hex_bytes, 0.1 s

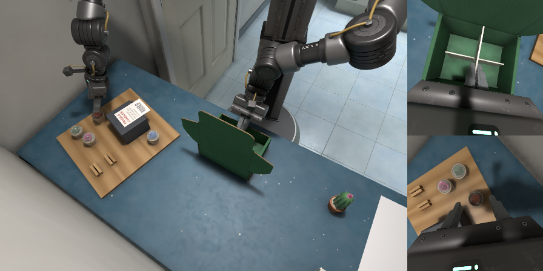R -447 745 588, -39 90 -21, -46 1 89, 63. L 94 767 459, -31 82 -48, -84 0 54, 3. Base. Camera 857, -4 86 50, 100 4 0

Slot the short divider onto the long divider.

8008008008008008006DB7EE80481B800800800F45800800800
